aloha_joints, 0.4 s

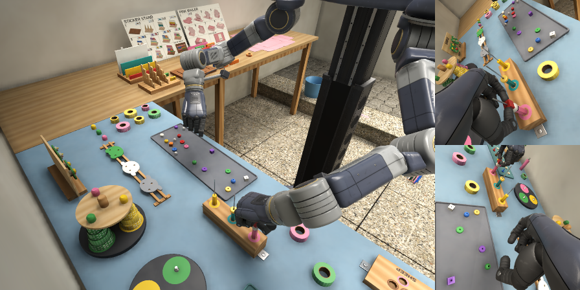R joints 68 54 -82 100 72 -68 -28, 473 -201 944, 2 2 -100, 62 78 3, 12, tips 17 28 106, 17 67 108, 7 43 74, -10 40 66, -22 39 59. L joints 27 61 -61 46 88 -80 -80, 586 142 899, 0 -3 -100, -3 100 -3, 3, tips 17 -34 106, 18 -59 108, 7 -44 67, -10 -41 59, -21 -41 54. Torso joints 630. Base. Camera 907 356 1444, -53 -58 -62, -74 67 0
[0.464, 1.072, -1.062, 0.805, 1.533, -1.395, -1.393, 0.03, 0.017, -0.034, 0.106, 0.018, -0.059, 0.108, 0.007, -0.044, 0.067, -0.010, -0.041, 0.059, -0.021, -0.041, 0.054, 1.192, 0.943, -1.424, 1.746, 1.265, -1.185, -0.487, 0.13, 0.017, 0.028, 0.106, 0.017, 0.067, 0.108, 0.007, 0.043, 0.074, -0.010, 0.040, 0.066, -0.022, 0.039, 0.059, 0.630, 0.000, 0.000, 0.000]

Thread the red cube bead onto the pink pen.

[0.464, 1.071, -1.062, 0.805, 1.533, -1.395, -1.393, 0.06, 0.017, -0.030, 0.107, 0.018, -0.061, 0.107, 0.007, -0.044, 0.067, -0.010, -0.041, 0.060, -0.021, -0.040, 0.054, 1.192, 0.943, -1.424, 1.746, 1.265, -1.185, -0.487, 0.13, 0.017, 0.028, 0.106, 0.018, 0.067, 0.108, 0.007, 0.043, 0.074, -0.010, 0.040, 0.066, -0.021, 0.039, 0.059, 0.630, 0.000, 0.000, 0.000]
